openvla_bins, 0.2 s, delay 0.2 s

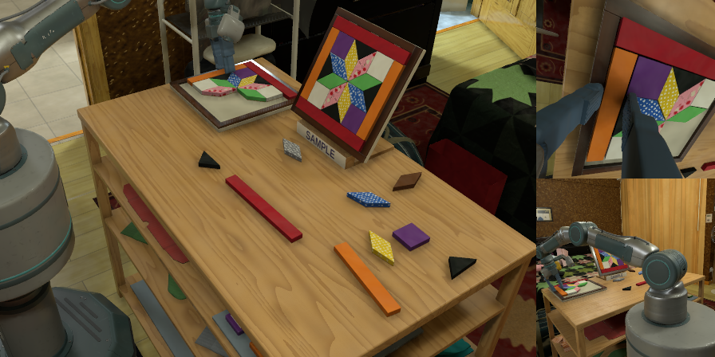R -117 -329 1741, 14 91 39, 54 26 -80, 33. Base. Camera 840, 2 -79 -61

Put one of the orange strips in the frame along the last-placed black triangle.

128 123 124 128 128 128 93 128 128 128
